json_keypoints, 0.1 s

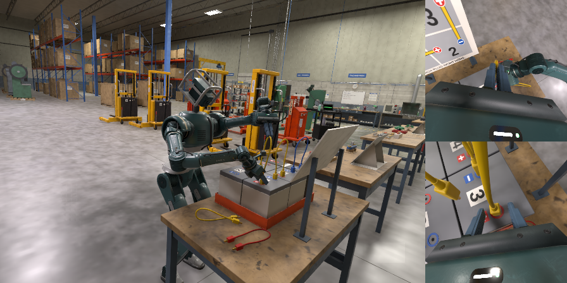R 576 -124 229, 29 62 -73, 91 -42 0, 50. L 578 -101 466, 47 -53 -70, -76 -65 -2, 6. Base. Camera 981 -1221 665, -54 81 -22, 82 56 7
{"right": {"points": [540.7, -198.7, 315.9, 543.9, -109.0, 228.8, 607.5, -138.7, 228.8]}, "left": {"points": [522.0, -36.7, 550.7, 568.5, -108.9, 465.9, 588.2, -92.2, 466.4]}, "base": [0.0, 0.0, 0.000]}

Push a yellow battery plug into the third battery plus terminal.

{"right": {"points": [540.5, -198.7, 315.8, 543.8, -109.0, 228.7, 607.4, -138.7, 228.8]}, "left": {"points": [520.8, -37.0, 551.4, 569.6, -107.4, 466.8, 584.9, -94.4, 467.2]}}
